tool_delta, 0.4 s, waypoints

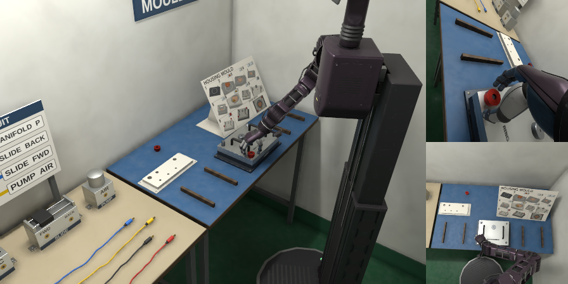R 165 990 1350, 0 100 0, -99 0 -13, 47, tips 13 9 104, 20 69 105, 5 69 105, -8 34 54, -19 33 48. Base. Camera 1070, 0 57 82, 100 0 0

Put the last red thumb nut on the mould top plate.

R491510442473481509500t500500500i500500500m500500500r500500501l501500502 B500500500
